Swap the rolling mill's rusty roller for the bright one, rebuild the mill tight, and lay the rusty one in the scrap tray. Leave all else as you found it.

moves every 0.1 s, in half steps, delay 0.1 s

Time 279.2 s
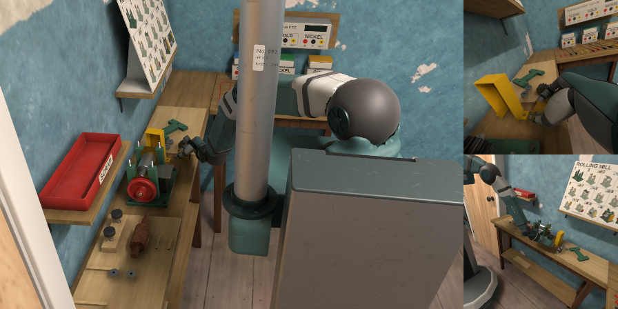C535 R458704547423559523528500596014t515526624i515566625m506544564e516600467

R486406460498494500500t505537484i505464482
R483410455498494500500t506541481i506461479
R477412450498494500500t507543479i509460478
R474424447498492500500
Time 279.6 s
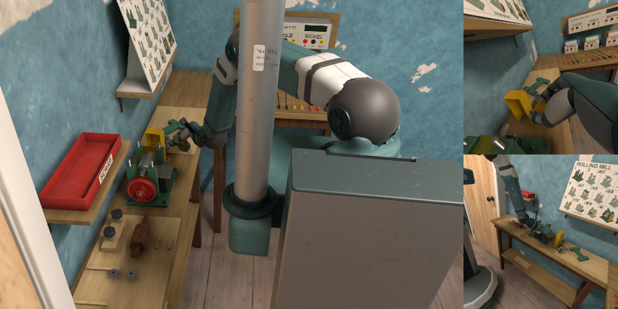C535 R456684538422559520525501597014t515526624i515565625m506545563e511575468

R472438445500492500500i508459478
R472454447500492502500
R471466449499492502500
R467476440498490500500
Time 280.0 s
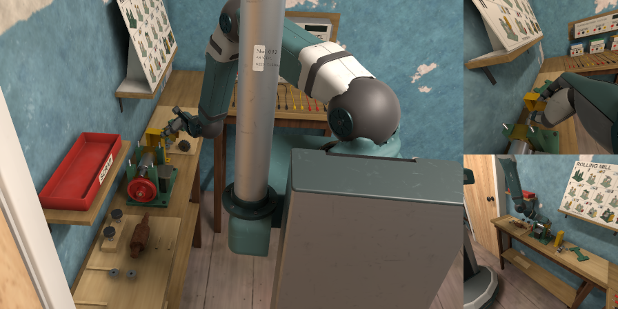C535 R450670527420559515520502598013t515527624i515566625m506545563e508559464

R459480428500486500500
R453490419500486502500
R450504415499484502500
R452510421499486502500
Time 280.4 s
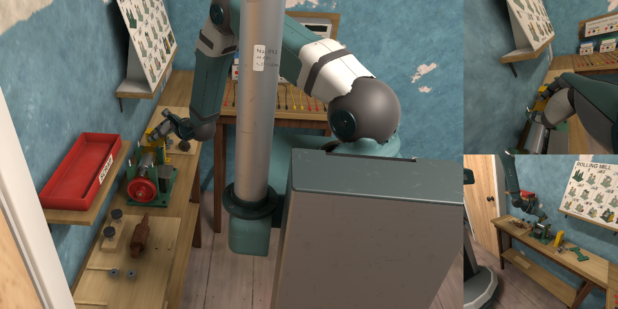C535 R442666512419558507510502599013t515527624i515566625m506545563e503554458

R458514432499486502500
R472524455
R486532477500496500500
R496530491500498500500
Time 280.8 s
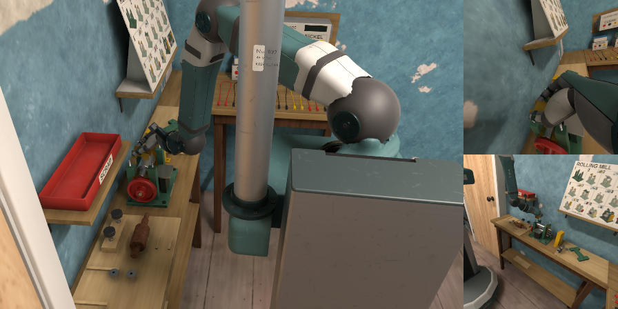C535 R433670498418557499501503600013t515527624i515566625m506545563e496557453

R500522498
R500510500
hold
R502498500
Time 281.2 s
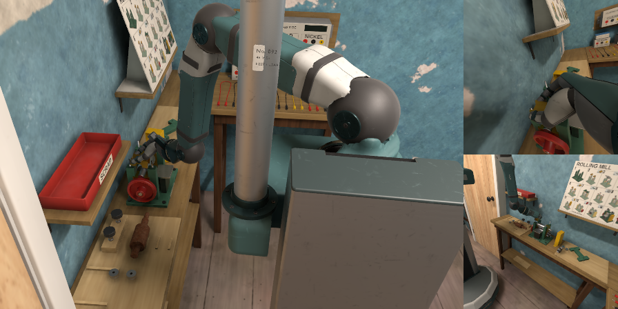C535 R433675497418557499501503600013t515527624i515566625m506545563e495562453

Rt505542480
hold
hold
R500502502505500503500
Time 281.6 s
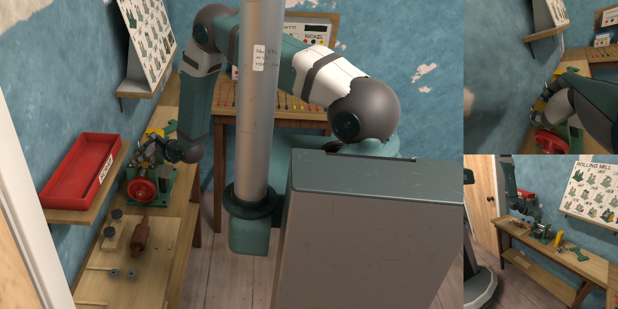C535 R433675497418557499501503600013t515527624i515566625m506545563e495562453

R501506504507500504500
R502508501505500505500
R502506500502500501500
R502504500
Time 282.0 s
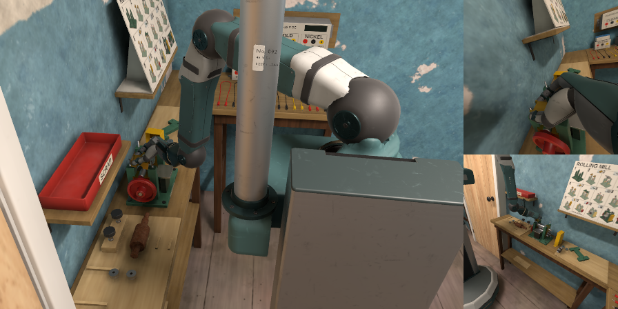C535 R433676497416555501500499600013t515527624i515566625m506545563e495565453

R502504500
R502504501
R502504501
R504504501
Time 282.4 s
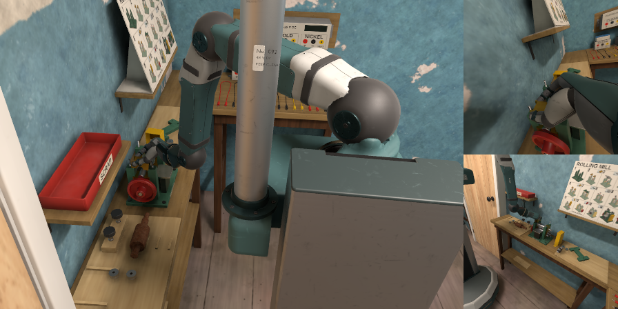C535 R433677497416555501500499600013t515527624i515566625m506545563e495566454

R504504501
R502504501
R500506500
R502506500
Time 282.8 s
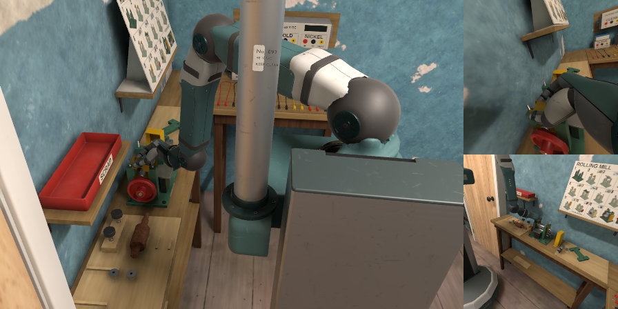C535 R433679498416555501501499600013t516527624i515566625m506545563e495567454

R502504500
R502502500
hold
hold
R500500500500496490500t504536484i507464482
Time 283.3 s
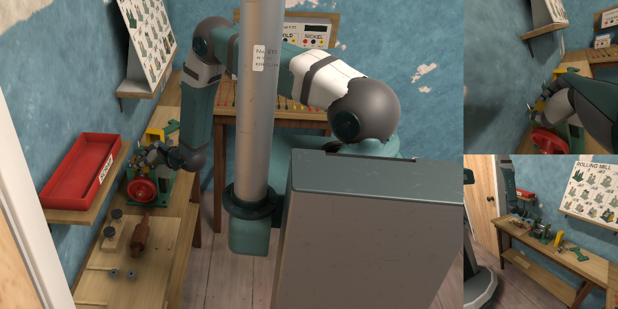C535 R433680498416555501500499600013t516527624i515566625m506545563e495568454

R498500499499492480500t502529489i505470487
R496500499501490477500t502522493i504477492
R496504499501492479500t501519495i503480494
R498512499499494488500t500516496i501483495
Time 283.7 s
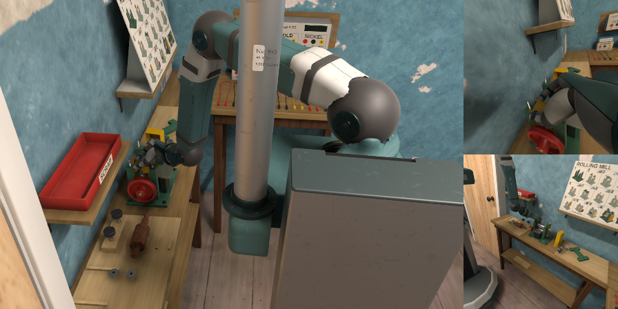C535 R433681497423564497496500600014t517526624i517566626m506545563e495565453

R500520498t499515496i501485495
R500520498t499514497i501487496
R501516496t498513497i501488497
R503514495500500500500t499513497i501490497
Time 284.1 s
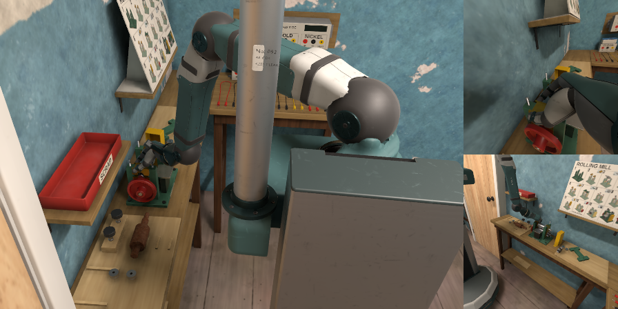C535 R432684498427568495494500600016t517524625i515565625m506545562e495566454

Rt499513497
Rt500512497
Ri502491498
hold
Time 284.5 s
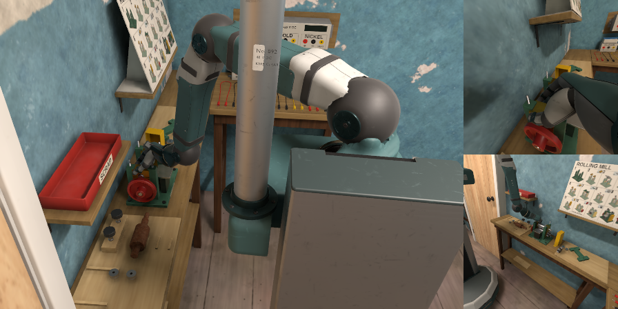C535 R432685498428569495493500600017t516524625i515565625m507547562e495567453

R505500497t500511498
R505498497
R505498497
hold
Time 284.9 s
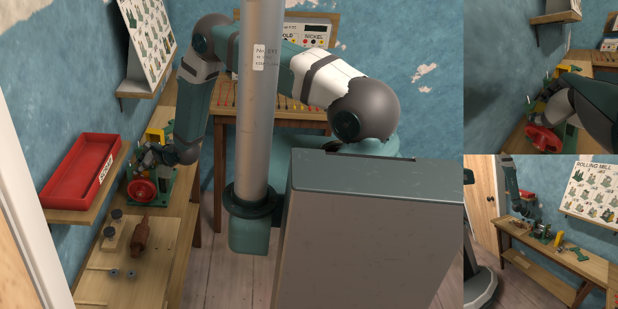C535 R432685498428569494493501600017t515525625i515566625m506547562e495567453

R508498498
hold
R506500499t501508498i501492498m500499500
Rt500503500i500497500
Rt500499500i500501500m500500499
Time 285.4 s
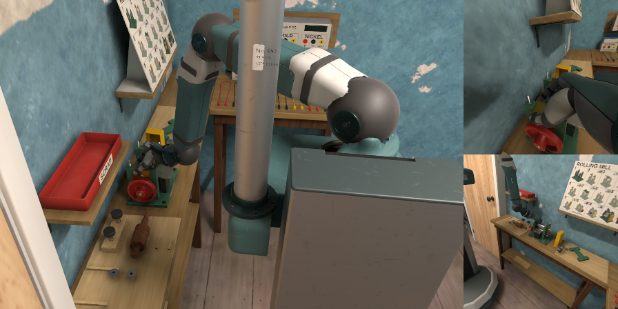C535 R432685497428569494493501600017t514525625i515567626m506547562e494567453

Rt500496500i500503500m500499500
Rt500494500i500504500m500499500
Rt501492499i501509499m500498503
Rt501495500i501507500m500496507
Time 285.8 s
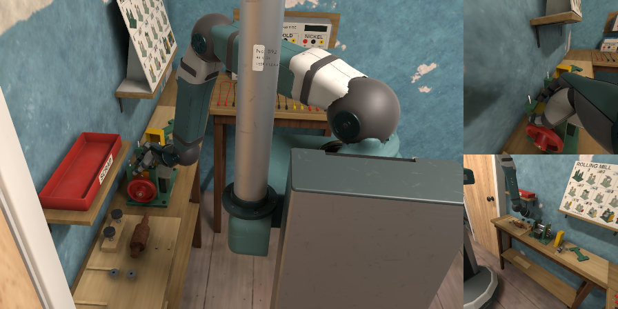C535 R432684497428569495493500600022t514522625i515571626m506548562e494567453

R506502500i500504500m500496512
hold
Rm500499508
Rm499499507
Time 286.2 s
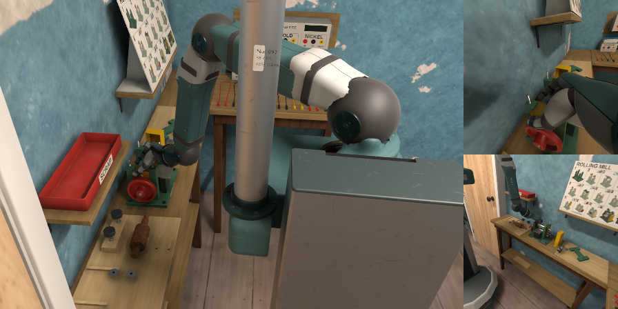C535 R432685497428569495493500600029t515517625i515577626m506544573e494567453

hold
Rm500499500
Rm500501496
hold
R502496500
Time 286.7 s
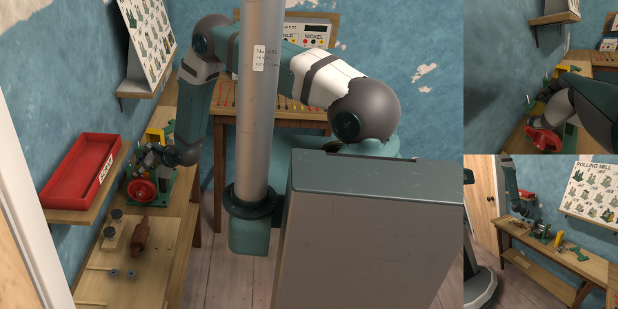C535 R433685497427568495494500600028t515517625i515577626m506543576e495567453

R502476500m500500498
R506458499501500498500
R533454490504496491500
R561458481508492482500
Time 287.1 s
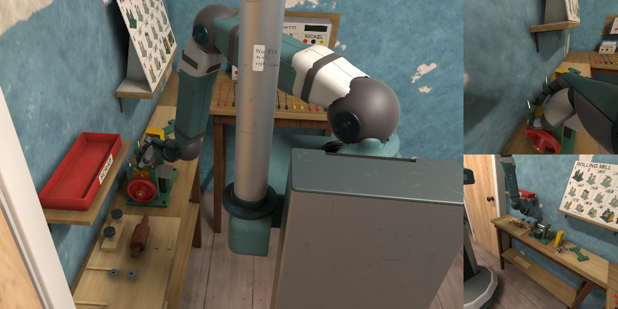C535 R434679497428570495493499600028t515517625i515577626m506544574e495562453

R578464474511490477500
R586470473512488474500
R587476470510488473500
R589478470509488471500
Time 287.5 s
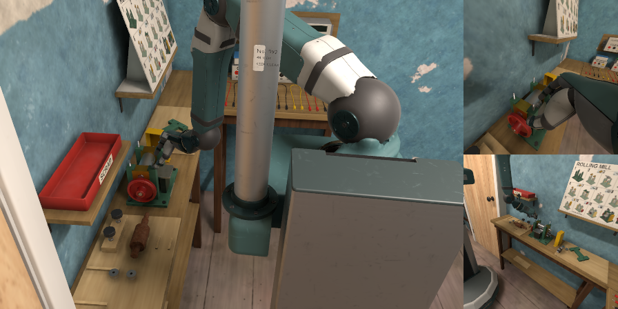C535 R452672491442581497485493599028t515517625i515577626m506544574e501548453

R589480468509486471500
R589482468507486471500
R589482468508486473500
R587482470506488474500
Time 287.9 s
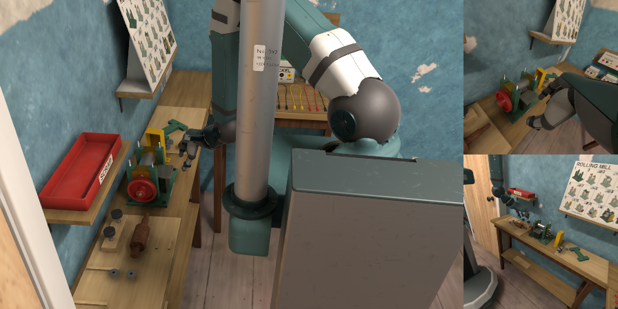C535 R472668484461592497473491596028t515517625i515577626m506544574e508536453

R576486475504490476500
R563488478503490481500
R546492485501494487500
R529496491500496492500
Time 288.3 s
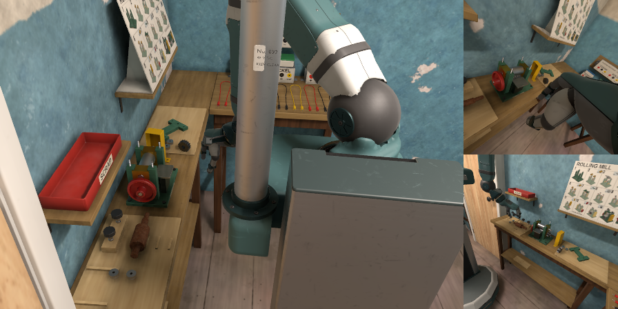C535 R488665479476597498465493593028t515517625i515577626m506544574e515529453

R514498497
hold
hold
R502500500500500500500
B504500499
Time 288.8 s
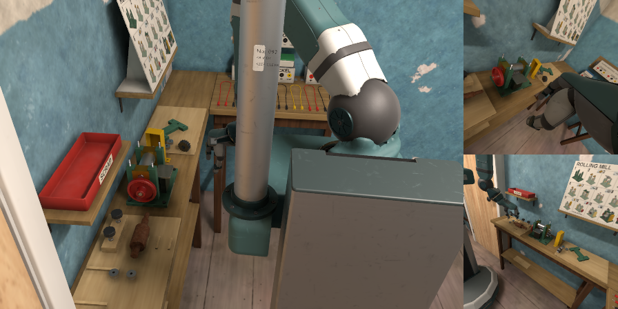C535 R491664478478598498464494593028t515517625i515577626m506544574e517527453

R500500500 B512500499
B522500498
B530500496
B538500495
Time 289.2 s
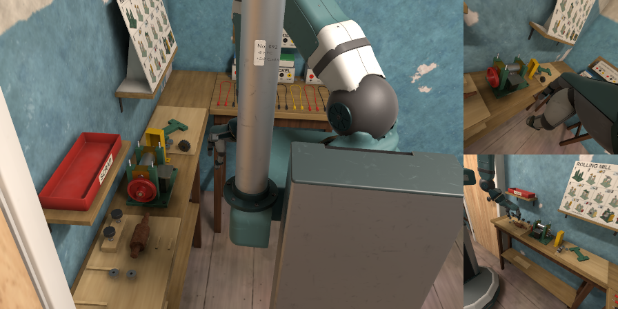C535 R492664485478598498464494593028t515517625i515577626m506544574e518527458

B545500494
B552500494
B557500493
B562499492
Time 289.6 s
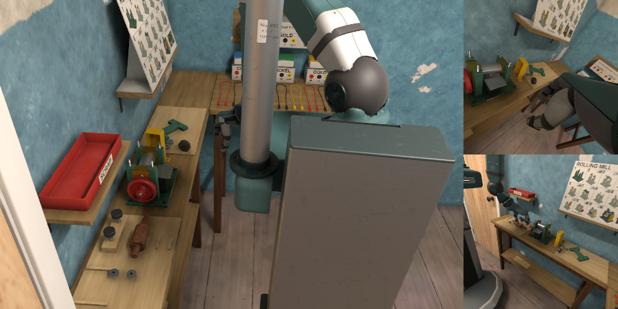C535 R496664506478598499466494594028t515517625i515577626m506544574e521527478

B565499492
B567500494
B569500494
B568499491
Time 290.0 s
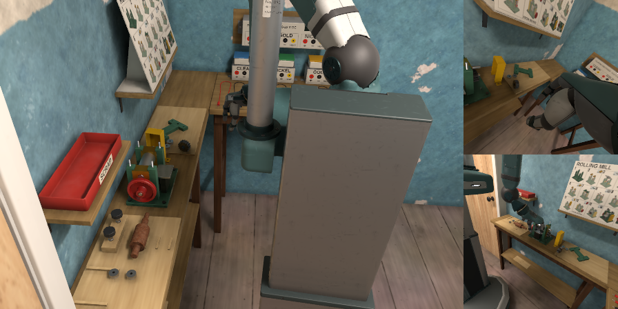C535 R502664537478598499468494594028t515517625i515577626m506544574e526527507

B567499491
B565499494
B562500494
B558500494
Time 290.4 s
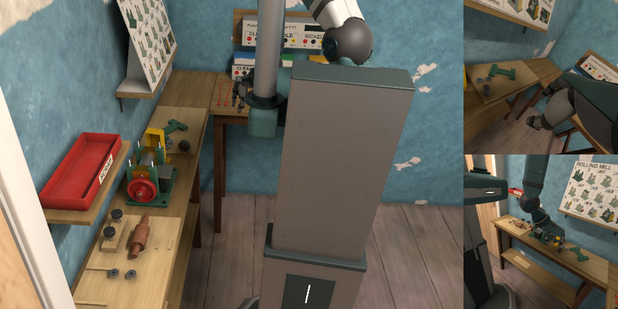C535 R510664568478598499470494595028t515517625i515577626m506544574e533527537

B552500494
B546500494
B539500495
B531500496
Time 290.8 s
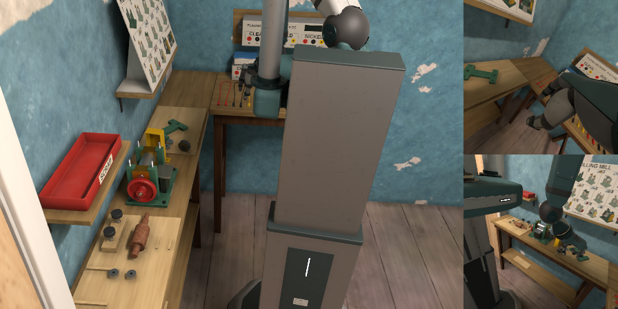C535 R515664591478598500472494596028t515517625i515577626m506544574e538527561

B522500497
B514500498
B506500500
B501500507
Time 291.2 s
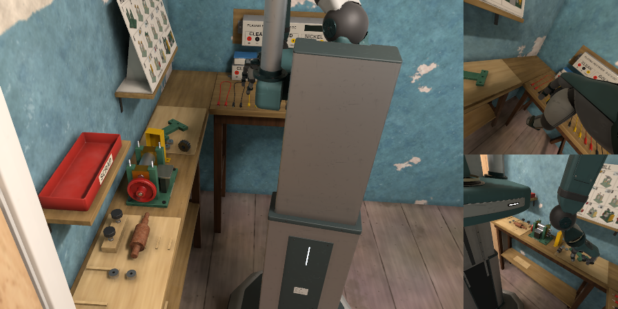C535 R517664600478598500473494596028t515517625i515577626m506544574e541527572

B500500519
B500500534
B500500546
B500500556
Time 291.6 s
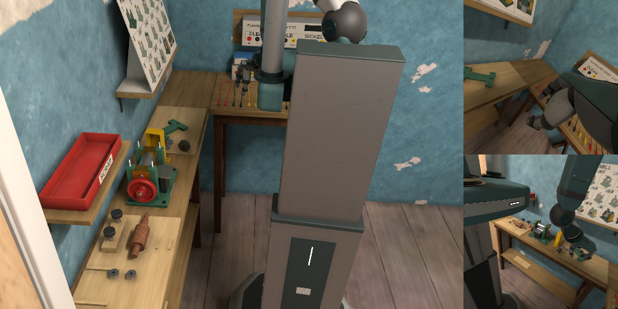C535 R510664595478598498466494594028t515517625i515577626m506544574e537527570

R500500498 B500500564
B500500570
B501500572
B501500573
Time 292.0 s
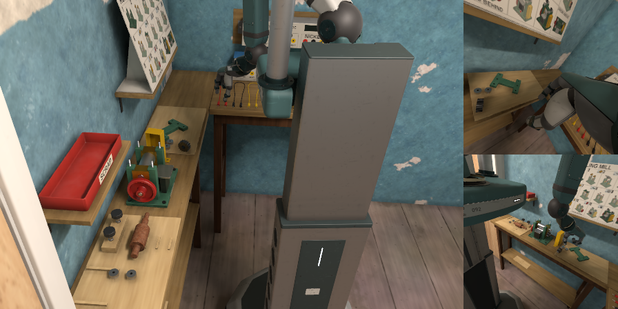C535 R492664581479598494448494585028t515517625i515577626m506544574e523527562

R500500500 B500500572
B500500568
B501500561
B501500552
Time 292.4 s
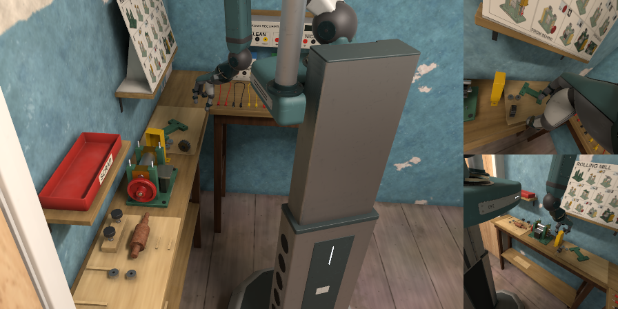C535 R476664561481598490431494572028t515517625i515577626m506544574e511527550

B500500541
B500500529
R502498500 B500500516
R500500502
